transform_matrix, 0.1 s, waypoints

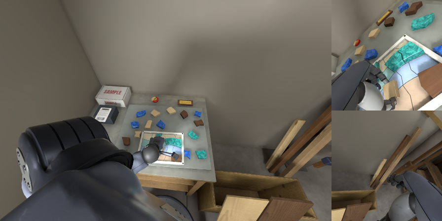R 487 -363 438, 0 0 -100, 100 0 0, 96, tips 15 -12 123, 21 106 124, 4 106 125, -13 107 122, -28 104 102. L 318 265 32, 0 1 -100, -86 -50 0, 18, tips 15 -23 124, 15 -69 125, 7 -44 74, -10 -41 65, -21 -39 59. Head 40 50. Camera 109 49 737, 49 41 -77, 64 -77 0
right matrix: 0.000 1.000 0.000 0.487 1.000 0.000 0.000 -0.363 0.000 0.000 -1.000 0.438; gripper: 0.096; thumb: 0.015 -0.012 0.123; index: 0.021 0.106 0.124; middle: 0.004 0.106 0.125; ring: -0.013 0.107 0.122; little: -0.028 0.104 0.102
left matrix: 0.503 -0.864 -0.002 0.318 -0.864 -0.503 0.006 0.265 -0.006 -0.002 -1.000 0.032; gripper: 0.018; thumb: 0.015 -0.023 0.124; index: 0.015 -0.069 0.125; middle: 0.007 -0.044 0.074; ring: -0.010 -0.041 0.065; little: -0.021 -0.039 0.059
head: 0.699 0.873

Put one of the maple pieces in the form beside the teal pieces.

right matrix: 0.000 1.000 0.000 0.488 1.000 0.000 0.000 -0.363 0.000 0.000 -1.000 0.438
left matrix: 0.503 -0.864 -0.002 0.318 -0.864 -0.503 0.007 0.266 -0.007 -0.002 -1.000 0.032; gripper: 0.003; thumb: 0.017 -0.041 0.119; index: 0.018 -0.050 0.119; middle: 0.007 -0.044 0.071; ring: -0.010 -0.041 0.063; little: -0.021 -0.039 0.057
head: 0.692 0.873
